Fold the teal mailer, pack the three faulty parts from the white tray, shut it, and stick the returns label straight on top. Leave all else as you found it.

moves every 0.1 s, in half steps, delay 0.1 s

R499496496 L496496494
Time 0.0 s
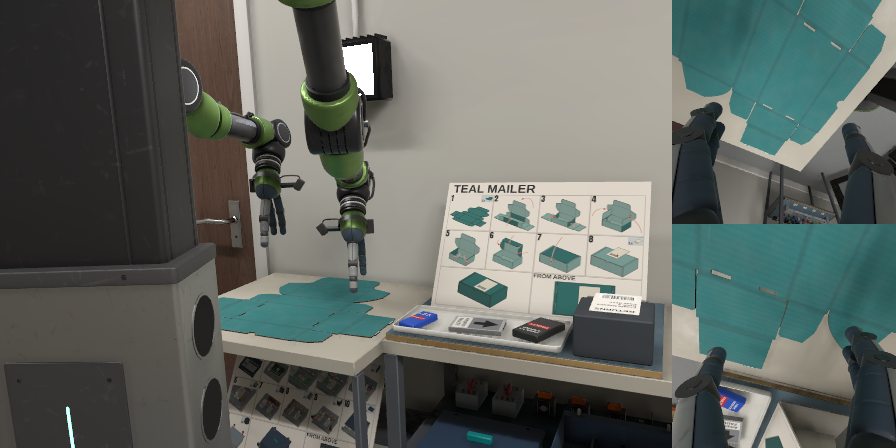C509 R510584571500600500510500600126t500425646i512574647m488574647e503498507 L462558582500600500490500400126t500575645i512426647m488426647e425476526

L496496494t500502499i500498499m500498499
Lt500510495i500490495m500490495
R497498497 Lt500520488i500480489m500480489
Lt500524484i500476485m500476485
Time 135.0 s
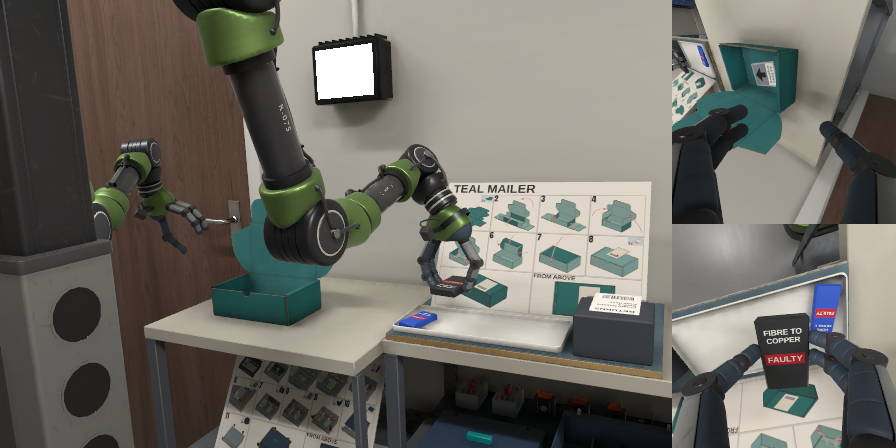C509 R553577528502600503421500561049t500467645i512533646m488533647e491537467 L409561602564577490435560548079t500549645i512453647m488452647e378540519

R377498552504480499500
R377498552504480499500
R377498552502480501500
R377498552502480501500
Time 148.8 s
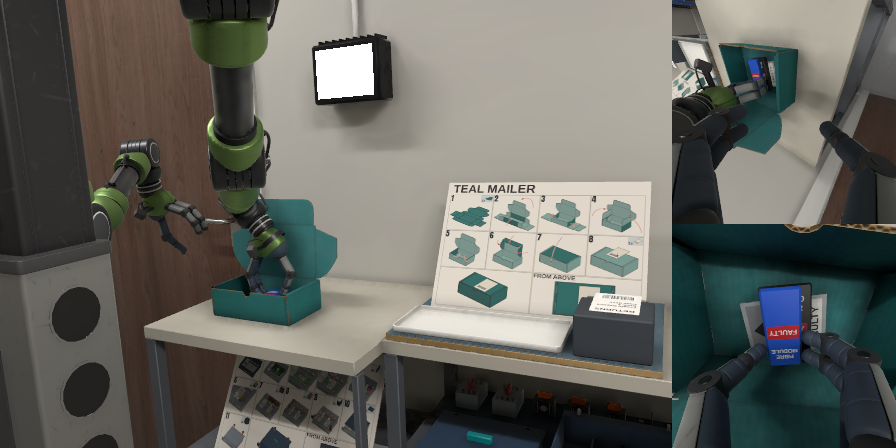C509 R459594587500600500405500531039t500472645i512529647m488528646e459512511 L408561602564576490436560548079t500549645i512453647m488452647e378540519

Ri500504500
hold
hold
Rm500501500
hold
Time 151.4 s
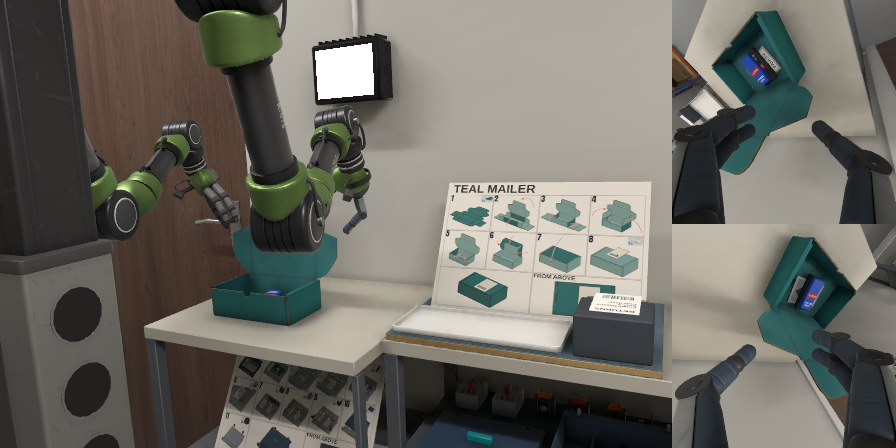C509 R497552575459585533409463482061t500460645i512539646m488539646e483535478 L430552613549585483467537587062t500540645i512461647m488461647e386535532

hold
hold
hold
R501500498 L501498498
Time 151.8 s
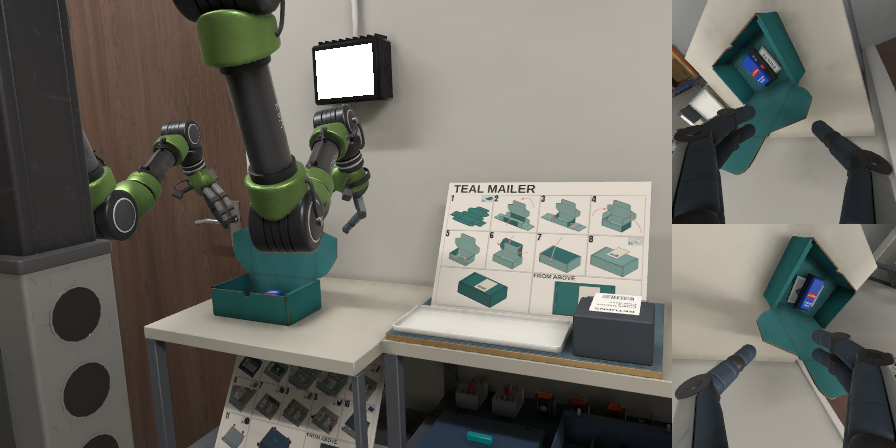C509 R497552575460585533409464482061t500460645i512539646m488539646e483535478 L429552613549585483467537587062t500540645i512461647m488461647e386535532

R501500498
hold
hold
R495512521492502506500 L521512507492500506500
R488528542484502511500 L544526513482500509500
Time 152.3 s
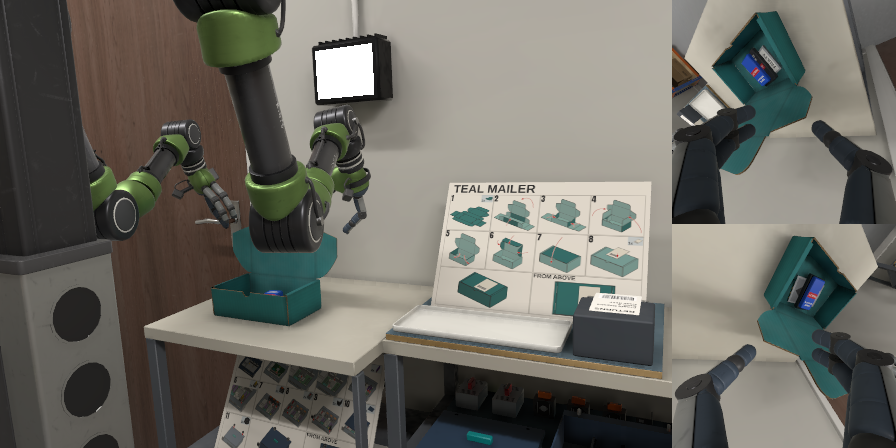C509 R497552575460585533409464483061t500460645i512539646m488539646e483535478 L429552613549585483467537587062t500540645i512461647m488461647e386535532

R475540549484502511500 L558538505482500509500
R464544537487502506500 L552544490489498507500
R463532515491512501500 L533532477496488507500
R472516497492524497500t500504500i500496500m500496500 L515518473497476508500t500496500i500504500m500504500
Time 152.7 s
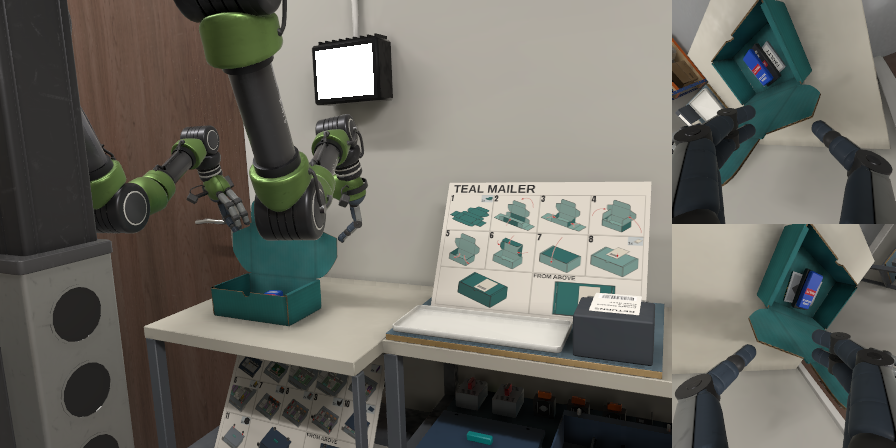C509 R493559583455586525411457487061t500460645i512539646m488539646e483531486 L438558614545586475465543583062t500540645i512461647m488461647e391532536

R479504487492534497500t500505500 L502504475499466510500t500497500i500503500m500503500
R486500485491538495500t500503500i500497500m500497500 L497500478499462510500t500491499i500507499m500507499
R487500483493542496500 L494500479499460508500t500496500i500505500m500505500
R487502483493542496500t500507499i500495499m500495499 L495502477502458507500t500494499i500505499m500505499
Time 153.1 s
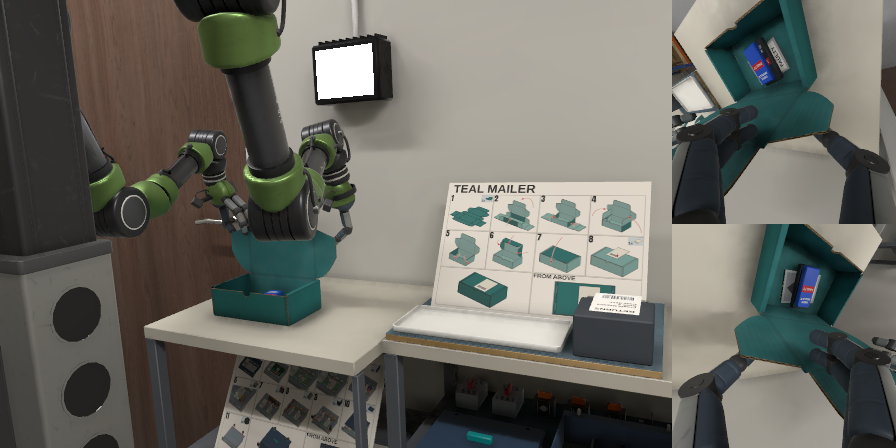C509 R489561582461588529409458506055t500463645i512535647m488536646e480532486 L439561610544588482448542575055t500536645i512464647m488464647e392534532

R484504480495542496500t500514497i500489498m500489498 L494504475503458505500t500487498i500509499m500510499
R482502479497542495500t500521495i500484497m500484497 L493502470503458505500t500480495i500515497m500516497
R479502480504540495500t500520495i500486497m500484497 L495502471503458505500t500480495i500514497m500516497
R478502484508536496500t500517496i500488498m500486498 L501502473503460505500t500483495i500513497m500515497
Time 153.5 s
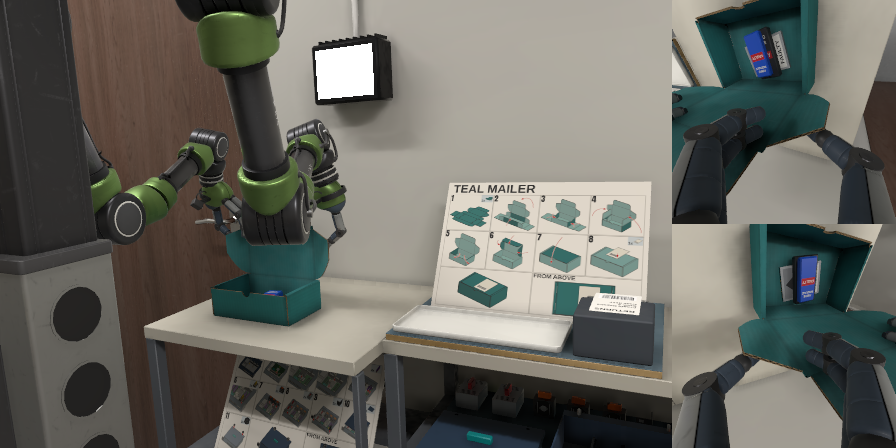C509 R487562579472590535413461531038t500472644i512526645m488529645e477533484 L438561606544590495429539559037t500527644i512474645m488472646e391536526

R479504487509528497500t500513497i500491499m500488498 L504504476503466503500t500486496i500509498m500512497
R480502491508520494500t500512497i500492499m500490498 L507504479506476500500t500488497i500508499m500510498
R480504496506512494500t500511497i500493499m500492499 L508504482507486498500t500489497i500507499m500508499
R484502499504506493500t500510497i500493499m500493499 L508502484509494499500m500506499
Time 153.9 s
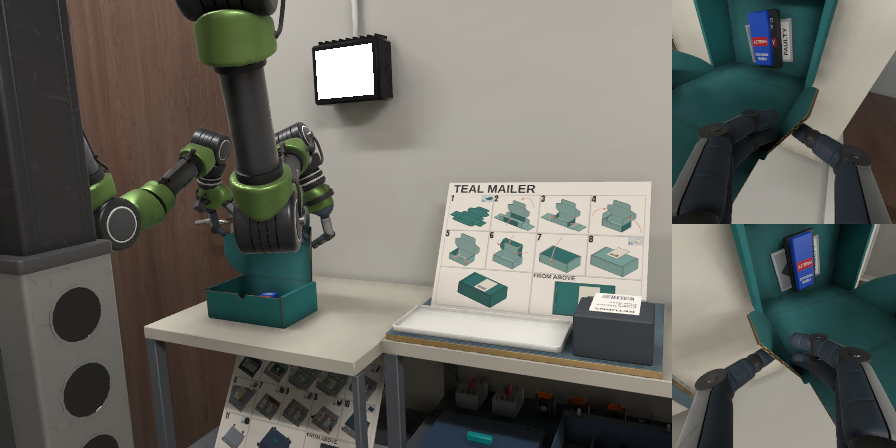C509 R484562577483588543419462545011t500486641i512513643m488514643e475535479 L438562602542590507417536543009t500513641i512487642m488487643e390538521

R487500500502500494500t500509497i500494499m500494499 L504502487508502501500t500491498i500505500m500507499
R492500499498496493500t500508498m500493499 L503500491508508501500t500492498i500504500m500507499
R494500498496494492500t500508498i500496499m500493498 L502500494508510503500t500492498i500504500m500507498
R496500499496492492500t500508498i500496500m500492498 L504500495508512503500t500492497i500506498m500508497
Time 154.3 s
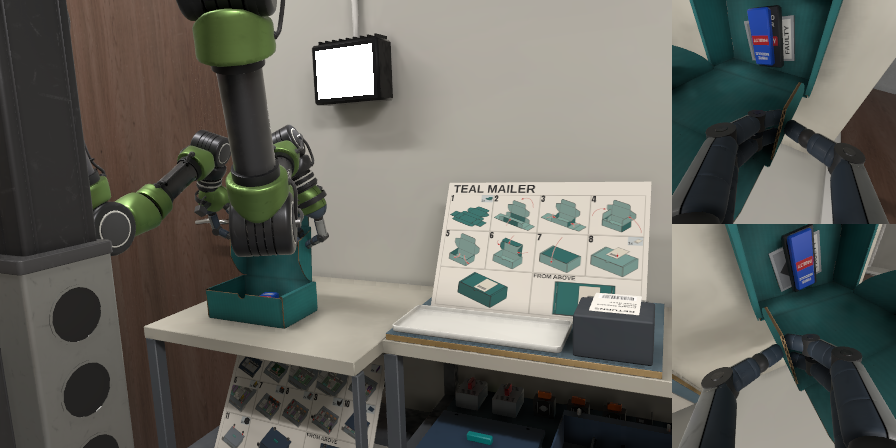C509 R482563577488589545419465547000t500491640i512507642m488510643e473536478 L439563601542590512416533544000t500508641i512493642m488490643e389539518

R496500499498490493500t500508497i500495499 L504502495508512503500t500491497m500508497
R496500499500488494500t500509497i500494499m500492498 L504502495508512503500i500507498
R496502499503488492500i500493498 L502502494508512503500m500507498
R498502499503488492500t500510496m500492497 L503502497508512503500t500490496i500508497m500507498
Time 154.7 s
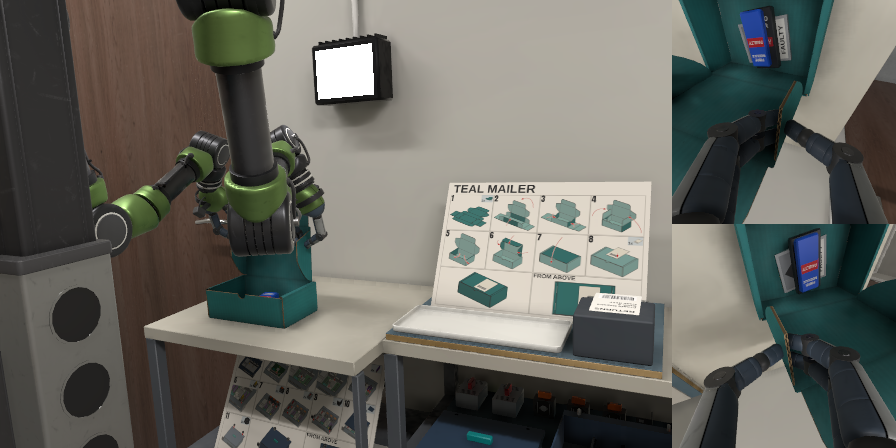C509 R481563576490590543415470543000t500492641i512507643m488508643e472535478 L439563600541590514419530550000t500508641i512493643m488492643e388540516

Ri500492497 L503504497m500507498
Rt500511496 Li500509496m500507497
hold
R496504499503498499500i500491496 L504506495501502498500
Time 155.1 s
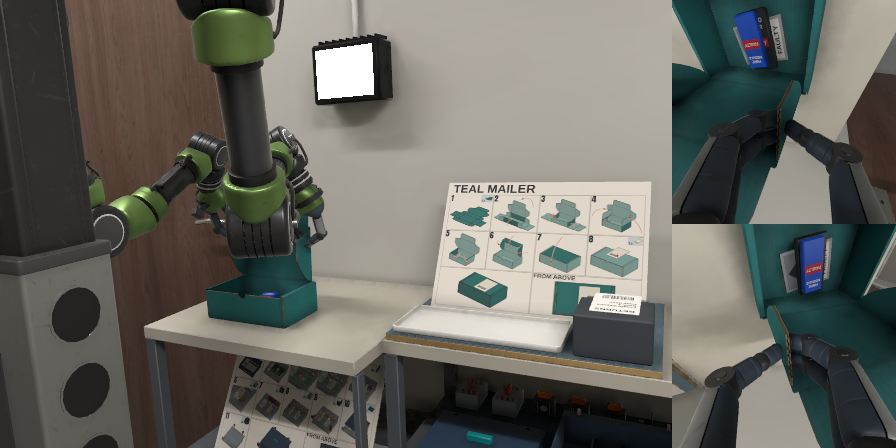C509 R481563576491590543412472539000t500492642i512507644m488507644e472536477 L439563600541590515421527555000t500508642i512492644m488493644e387540514

R485512487513498494500 L498514480511504491500
R475522473525498487500 L489522465525504483500
R469530460535496482500 L482530452535504478500
R470536456540496482500 L481536451537504477500
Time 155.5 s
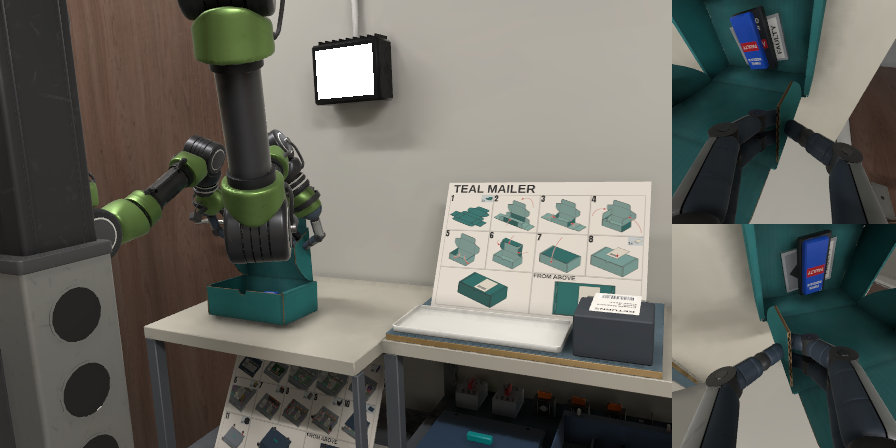C509 R480564575494587549411473537000t500492642i512508644m488507643e471538472 L438564598545587520423527557000t500508641i512492644m488493643e384542508

R475542460540496482500 L483542456538504475500
R479548468540496482500i500489495m500494498 L487548464536504474500
R481552475541496480500 L489552469535504476500i500511495m500506498
R482550477538496481500 L492552474535504478500
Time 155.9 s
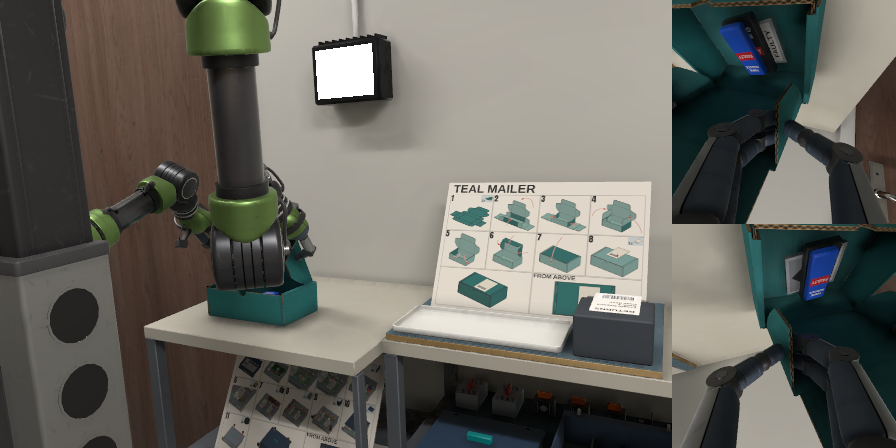C509 R476569567503572569408476530000t500493642i512508645m488507643e471542451 L434569590557572539427523564000t500507641i512492644m488493643e370542487

R488536485525496487500t500509496i500488494 L496538480524504485500
R492520493
L503508497503502497500t500491497i500513494
R497504503
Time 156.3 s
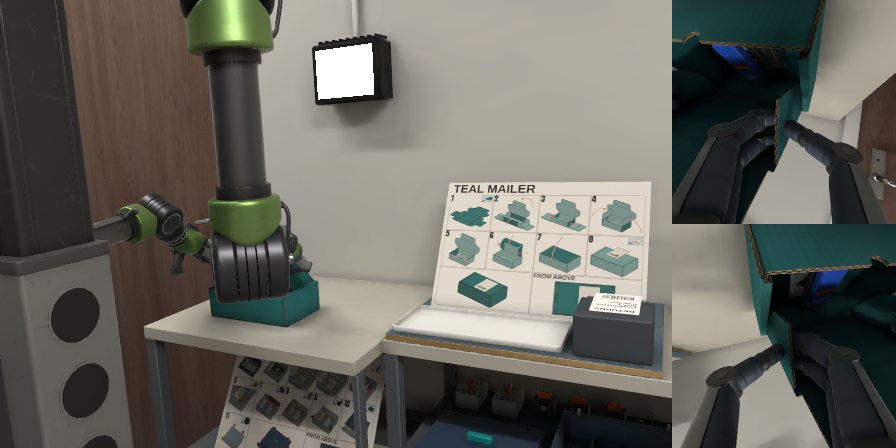C509 R474575564509559581405480525000t500493642i512509645m488507644e473543440 L432575587565559548430520569000t500507641i512491645m488494643e363539475

Ri500487493 L504504499
hold
Rt500507498i500490495m500495499 Lt500488494i500515491m500507497
Rt500502499i500496498m500498499 Lt500485493i500518490m500509496
Rt500499500i500501500m500501500
Rt500498500i500502500m500502500 Lt500485493i500518490
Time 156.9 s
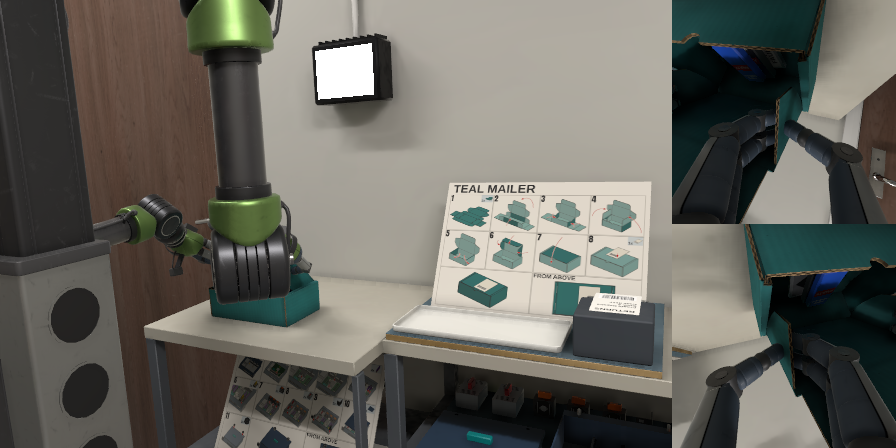C509 R474576564508558581405480525000t500492642i512509645m488507644e473543440 L432575587565558549430520569000t500507641i512492645m488494643e363539475

Rt500497500i500504500m500504500
Rt500496500i500504500m500505500 Li500518489m500510496
Rt500493502i500507501m500507501
Rt500491503i500506501m500507502
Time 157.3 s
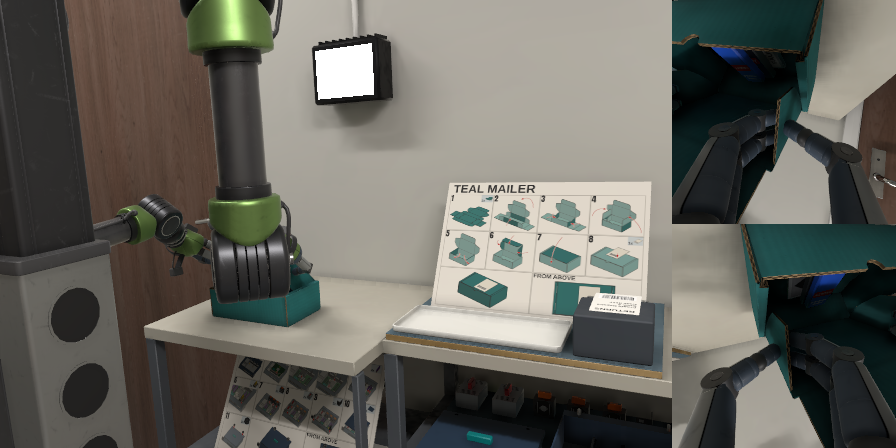C509 R473576564508559581405480524008t500487642i512513645m488511644e473543440 L432575587565558549430520569000t500507641i512492644m488493644e363539475

Rt500490503i500505501m500506502
Rt500492503m500504502
R499496496t500494502i500502501m500503501
R490478473t500501501
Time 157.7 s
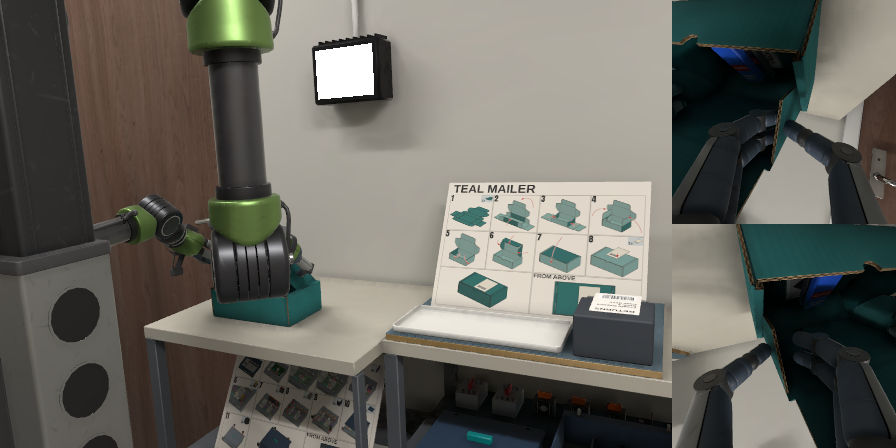C509 R473576564508559581405480524024t500476646i512518646m488518646e473543440 L432575587565558549430520569000t500507641i512492644m488493644e363539475

R482462454501500503500t500504499
R475456447503506509500
R477462456507512517500
R477470469510518527500
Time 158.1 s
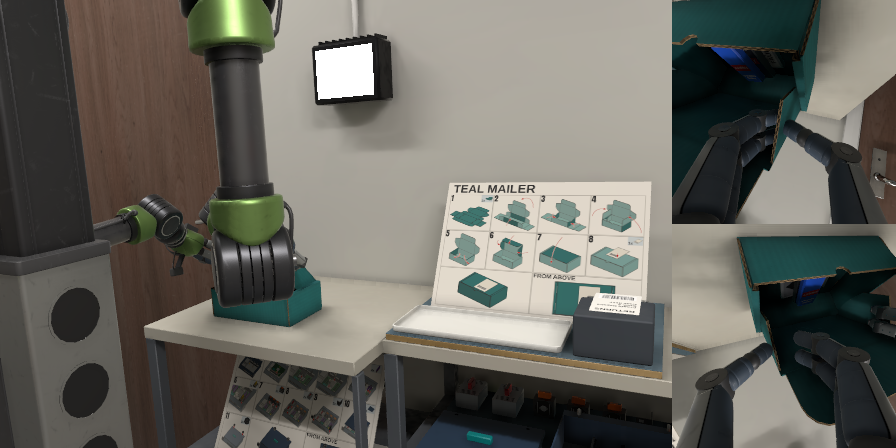C509 R470570557508558581406476526023t500479646i512519647m488519646e475542435 L432575587565558549431520569000t500507641i512492644m488493644e363539475

R479476476511520531500t500497500i500503500m500503500 Lt500486494i500518489m500512494
R479478480511522535500
R479480480511524535500i500503500m500503500
R479480480513524536500
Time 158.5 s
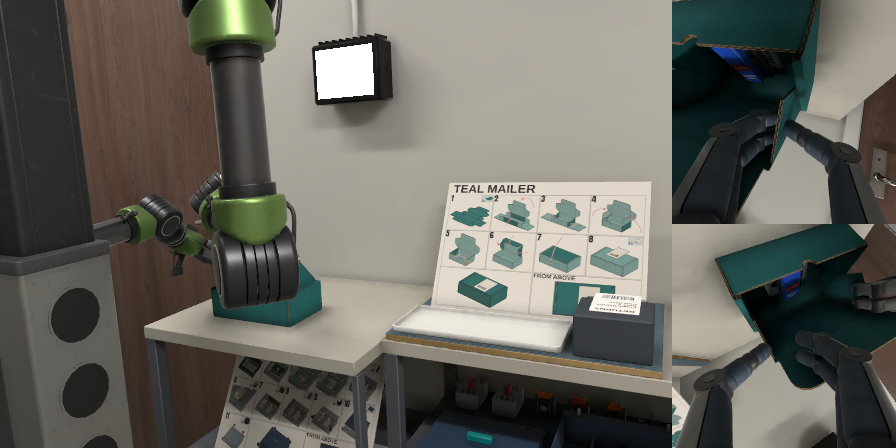C509 R466565553507554584417457535027t500477645i512521647m488521646e476542433 L432575587565558549431520569000t500506641i512492644m488492644e363539475

R479480480511524535500t500496500i500504500m500504500
R478480484511522535500m500504500
R477480486511522535500
R478480490512522534500
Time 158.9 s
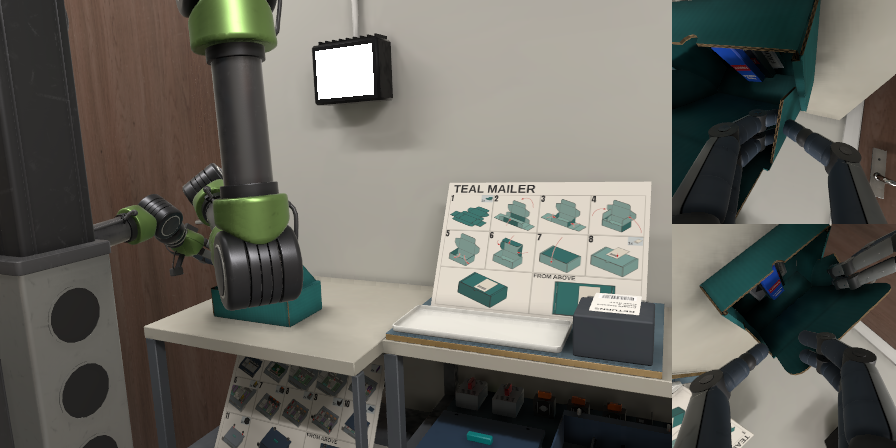C509 R462562550509549587435437542034t500473646i512525647m488525647e477542431 L432575587565558549430520569000t500506641i512492644m488492644e363539475

R477478492512524534500
R478476497513524536500
R477476501513524536500
R477476505511522535500
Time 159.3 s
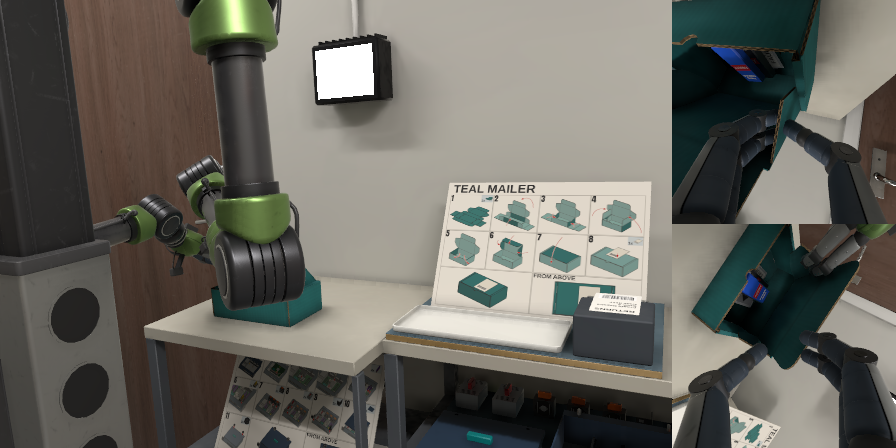C509 R458558549512544589457422545036t500473646i512526647m488526647e478542431 L432575587565558549430520569000t500506641i512492644m488492644e363539475

R476476509512522534500
R477476511512522534500
R477474513513522536500 Lt500487494i500519488m500513494
R476474515513524536500
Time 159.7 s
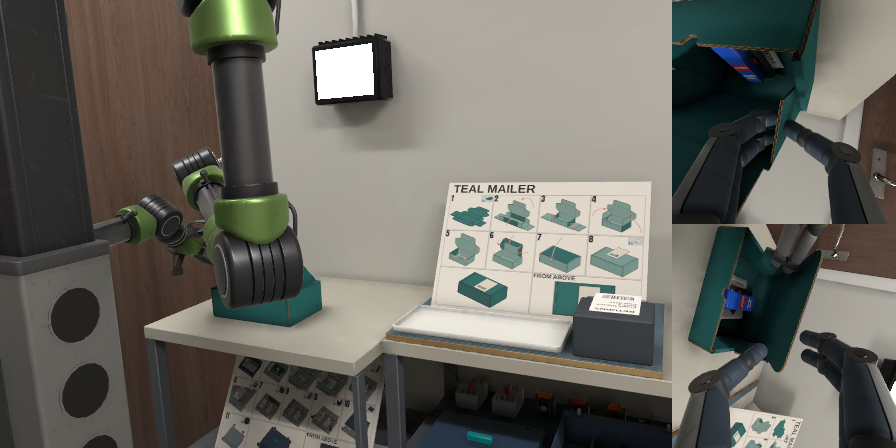C509 R454553551516541590481412543036t500473646i512526647m488526647e477542434 L432575587565558549430520569000t500506641i512492644m488492644e363539475

R477476518512522534500
R487490525510518527500
R499506534506512519500 Lt500490496i500515492m500510496
R514526539503506511500 Lt500497499i500505498m500503499
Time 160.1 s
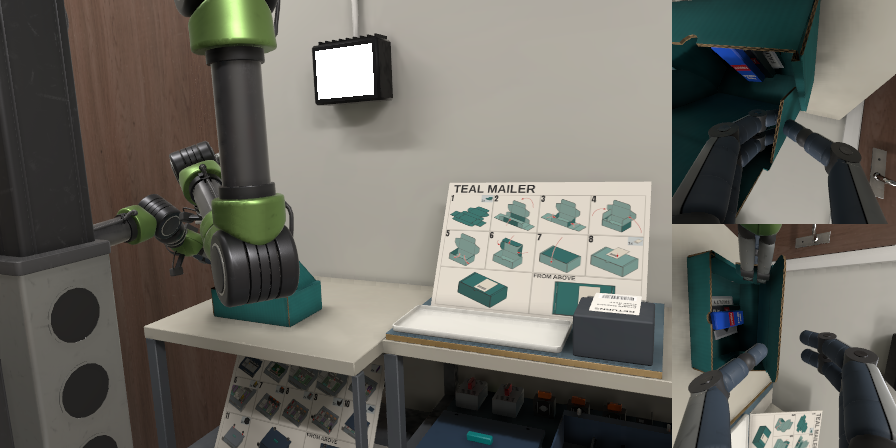C509 R450550555520537591504407537036t500473646i512526647m488526647e475542437 L432575587565558549430520569000t500507641i512493644m488492644e363539475

R521538539 Lt500501500i500499500m500499500
R520544528 Lt500502500i500498500m500498500
R515540513 L501502496t500503500i500497500m500497500
R508528501 L492488485t500504500i500496500m500496500
